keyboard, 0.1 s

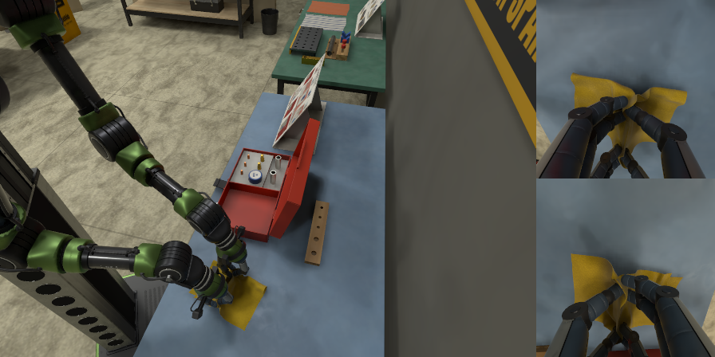R -147 888 344, 2 100 6, -97 0 24, 0, tips 0 -10 145, 12 3 146, -12 3 147. L -108 889 431, -4 100 -7, 92 1 -40, 0, tips 0 8 145, 12 -5 145, -12 -4 148. Base. Camera 947, 0 74 68, 100 0 0

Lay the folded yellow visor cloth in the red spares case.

R> d2 r18 w5 i1 L> d2 r18 w6 q1
